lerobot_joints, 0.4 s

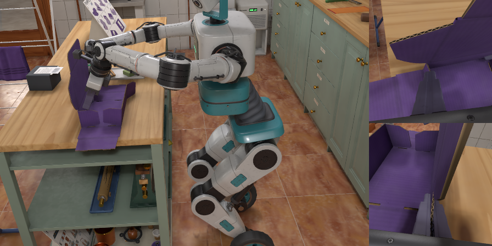R joints 78 29 -79 60 -50 65 -71, 593 -29 21, -1 82 -57, 100 -1 -3, 2. L joints 116 50 -107 102 -84 61 49, 561 186 101, 42 -26 -87, -11 -97 23, 0. Torso joints 213. Base. Camera 254 1517 762, -3 -87 -50, -100 6 -4
{"right_j1.pos": 77.6, "right_j2.pos": 28.8, "right_j3.pos": -79.2, "right_j4.pos": 59.6, "right_j5.pos": -50.0, "right_j6.pos": 65.4, "right_j7.pos": -71.1, "right_grip.pos": 2, "left_j1.pos": 115.6, "left_j2.pos": 50.5, "left_j3.pos": -107.4, "left_j4.pos": 102.5, "left_j5.pos": -83.6, "left_j6.pos": 61.3, "left_j7.pos": 48.5, "left_grip.pos": 0, "t1.pos": 213.0, "forward.pos": 0.0, "left.pos": 0.0, "turn_left.pos": 0.0}

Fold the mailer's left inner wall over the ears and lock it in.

{"right_j1.pos": 78.1, "right_j2.pos": 29.2, "right_j3.pos": -79.1, "right_j4.pos": 60.4, "right_j5.pos": -50.0, "right_j6.pos": 65.5, "right_j7.pos": -70.6, "right_grip.pos": 0, "left_j1.pos": 109.5, "left_j2.pos": 52.5, "left_j3.pos": -101.8, "left_j4.pos": 73.1, "left_j5.pos": -58.1, "left_j6.pos": 81.6, "left_j7.pos": 18.4, "left_grip.pos": 0, "t1.pos": 212.9, "forward.pos": -0.1, "left.pos": 0.0, "turn_left.pos": 0.0}
